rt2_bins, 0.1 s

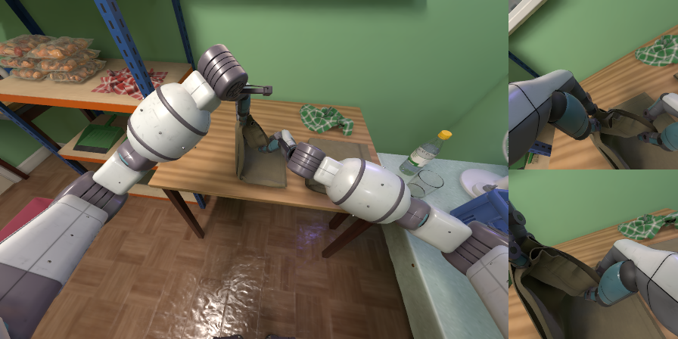R 729 -40 875, 36 66 -66, 87 -49 -2, 0, tips 24 44 155, 30 65 155, 11 62 155. L 752 38 996, 10 -1 -100, -99 5 -10, 0, tips 21 -43 154, 31 -64 155, 5 -59 153. Base. Head 0 52. Camera 211 0 1386, 62 0 -78, 0 -100 0

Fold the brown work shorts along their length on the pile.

0 130 125 130 122 124 136 255 128 128 128 128 128 128 128 128 128 128 128 128 128 128 128 255 128 128 128 128 128 128 128 128 128 128 128 128 128 128
